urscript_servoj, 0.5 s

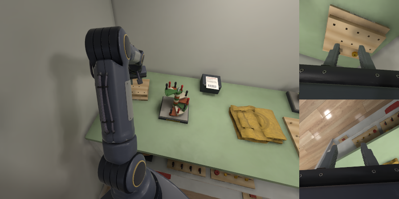R joints -14 10 -25 101 -17 67 -7, 406 -321 240, 0 0 -100, -6 100 0, 50. L joints 23 25 -21 90 -17 38 26, 427 566 142, 16 25 -95, -84 55 0, 40. Torso joints 498. Base. Head 45 49. Camera 27 54 728, 46 46 -76, 70 -71 0
servoj([-0.2427, 0.1782, -0.4296, 1.7632, -0.2918, 1.1702, -0.1290]) # right
rq_move(139) # right
servoj([0.3969, 0.4293, -0.3703, 1.5686, -0.3035, 0.6619, 0.4569]) # left
rq_move(161) # left
set_torso([0.498])
set_base([0.000, 0.000, 0.0000])
set_head([0.7812, 0.8588])

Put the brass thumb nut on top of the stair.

servoj([-0.2426, 0.1795, -0.4295, 1.7623, -0.2915, 1.1702, -0.1292]) # right
servoj([0.4180, 0.3781, -0.4012, 1.6367, -0.3021, 0.6343, 0.4751]) # left
set_base([-0.005, 0.019, -0.0653])
